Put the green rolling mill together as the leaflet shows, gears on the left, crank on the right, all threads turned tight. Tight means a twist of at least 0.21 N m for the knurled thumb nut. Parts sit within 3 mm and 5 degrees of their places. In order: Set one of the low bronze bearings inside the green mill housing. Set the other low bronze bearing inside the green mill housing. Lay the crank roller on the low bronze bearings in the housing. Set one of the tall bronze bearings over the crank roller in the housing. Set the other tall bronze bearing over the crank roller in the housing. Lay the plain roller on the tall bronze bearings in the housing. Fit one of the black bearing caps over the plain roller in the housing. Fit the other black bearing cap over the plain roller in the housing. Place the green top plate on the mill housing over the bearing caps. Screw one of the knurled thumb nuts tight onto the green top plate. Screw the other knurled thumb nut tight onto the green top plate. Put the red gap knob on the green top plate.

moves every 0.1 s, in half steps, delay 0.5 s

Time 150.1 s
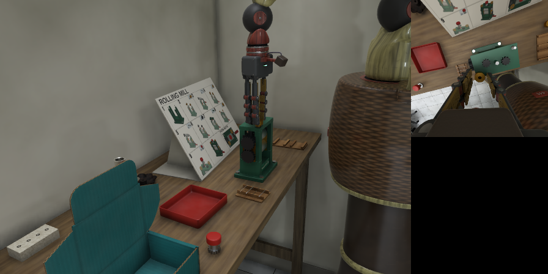C520 R537572490500600499548501587039e581408492

R503496500498380501500
R503496500500380500500
R501498502500380500500
R503498500498380501500
R504496502498380501500
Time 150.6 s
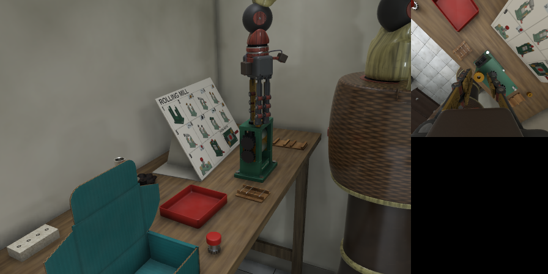C520 R537572490500600499444500583039e581408492

R504496502500380503500
R503498500500380503500
R503498500500380500476
R503496500500380500500
R503496500498390501500
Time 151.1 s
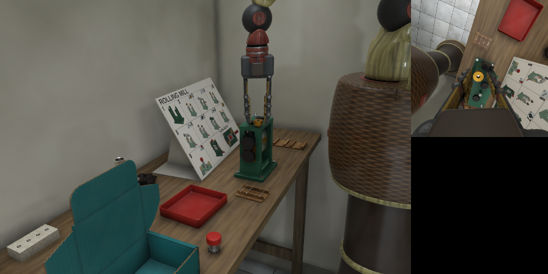C520 R537572490500600499401500487039e582408492

R503496500498430501500
R503496500500482500500
R504496502500544500500
R504496502500592500500
R504496502502614499500
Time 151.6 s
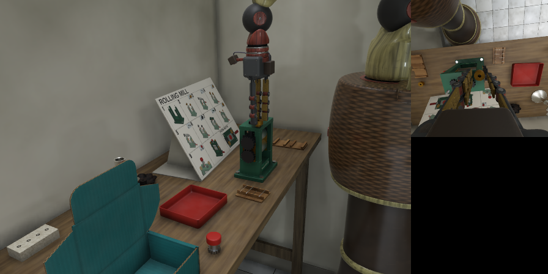C520 R537572490500600500465500406033e582408492

R503496500502616499500
R503496500502616499500
R502496499500616500500
R502496499500618500500
R499496498500618500500
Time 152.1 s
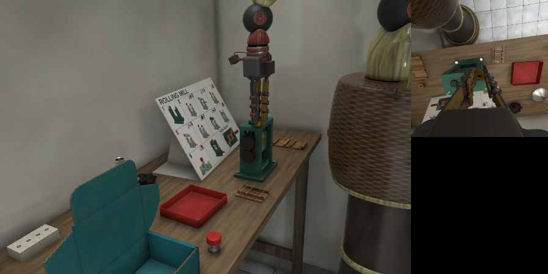C520 R537572490500600499428499430026e582408492

R499496498500616500500
R497496500500616500500
R497496500500618500500
R497496500500618500500
R496496501501618502500
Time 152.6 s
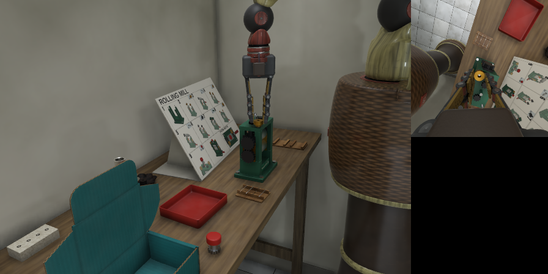C520 R538572490500600500405500530026e583408492

R496496501501618502500
R497496502501616502500
R497496502500616503500
R497496502502618503500
R495496504501618502500
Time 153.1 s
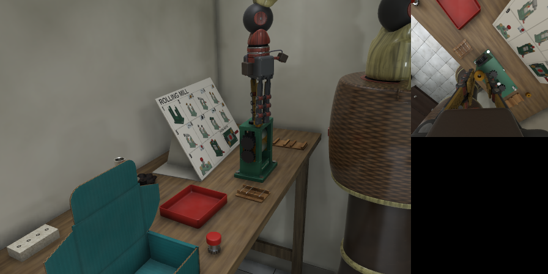C520 R538572490501600500481500598026e582409492

R495496504501618502500
R496496505501618502500
R498494504504616502500
R498494504503616500500
R498494504503616500500
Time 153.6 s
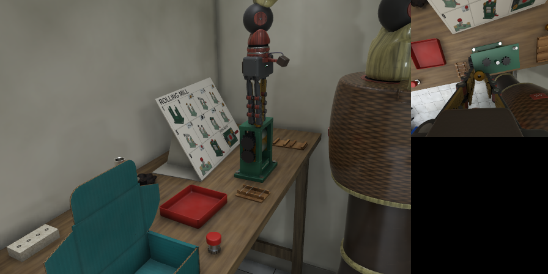C520 R538572489501600499578500563026e583409492

R499494506503618500500
R499494506503618500500
R499494506503612500513
R499494506503582500500
R501494504501550502500
